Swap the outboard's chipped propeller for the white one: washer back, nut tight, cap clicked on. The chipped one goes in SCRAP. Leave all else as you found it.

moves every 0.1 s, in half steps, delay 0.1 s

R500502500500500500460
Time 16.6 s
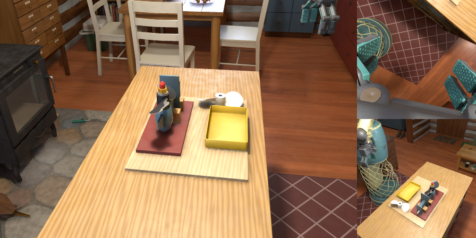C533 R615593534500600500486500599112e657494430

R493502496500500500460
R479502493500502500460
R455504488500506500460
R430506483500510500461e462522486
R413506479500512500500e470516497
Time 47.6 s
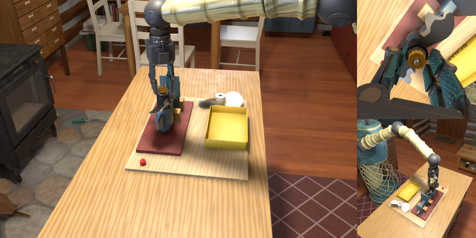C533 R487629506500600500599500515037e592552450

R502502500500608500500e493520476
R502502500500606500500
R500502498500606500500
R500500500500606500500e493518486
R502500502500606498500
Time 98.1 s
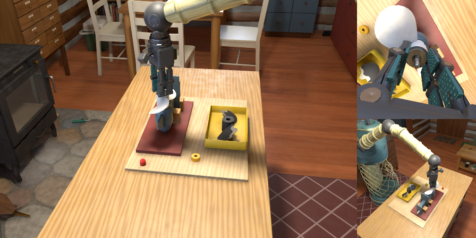C533 R487632506500600500452500588030e598542473

R500504500500500500513
hold
hold
hold
R502498498
R502486498
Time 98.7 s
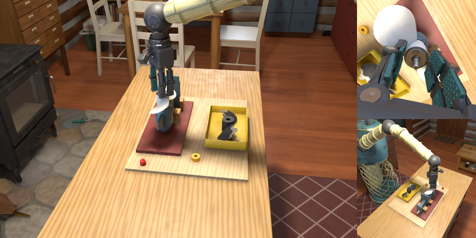C533 R487632506500600500452500588043e598542473

R500472498e508488493
R500458498e510484494
R503452495500498500500e513480497
R514458483500492500500e521468490
R528472467500484500500e529456482
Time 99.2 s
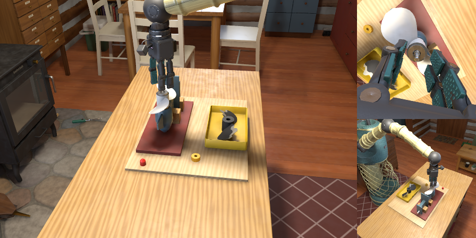C533 R487624506500600500452500588043e600539472

R543490444500472500500e539444472
R557508427500462500500
R561528419500454500500
R558542425500450500500
R551558433500450500500
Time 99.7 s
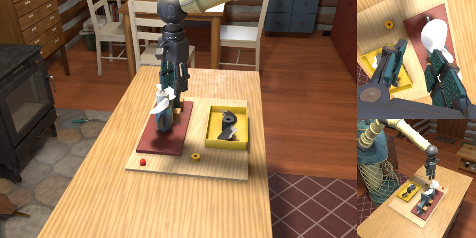C533 R500624488500600500425499567043e611523464

R546572440500454500500
R540582447500460498500
R532588458500470498500e493508492
R523594468498484500500e484518490
R517596477
